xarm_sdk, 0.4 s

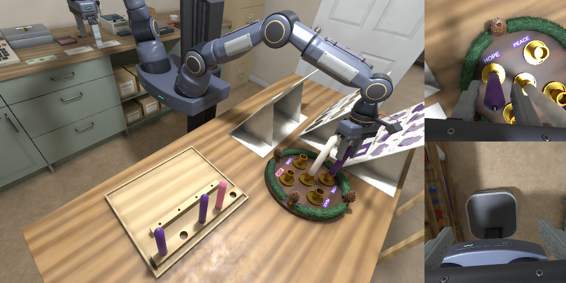R 372 -57 336, 0 0 -100, 0 -100 0, 110. L -2 826 166, 11 18 -98, 86 -51 0, 40. Base. Camera 667 812 643, -55 -46 -69, -70 71 9
right.set_servo_cartesian([372.1, -57.0, 336.3, 179.9, 0.1, 0.0])
right.set_gripper_position(850)
left.set_servo_cartesian([-2.3, 826.5, 166.2, 180.0, -12.1, 59.5])
left.set_gripper_position(308)
base.move(0.0, 0.0, 0.0)

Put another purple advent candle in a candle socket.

right.set_servo_cartesian([372.1, -57.5, 336.4, 180.0, 0.1, 0.0])
left.set_servo_cartesian([-2.9, 826.4, 169.5, 180.0, -12.2, 59.5])
base.move(-0.1, 0.0, 0.0)
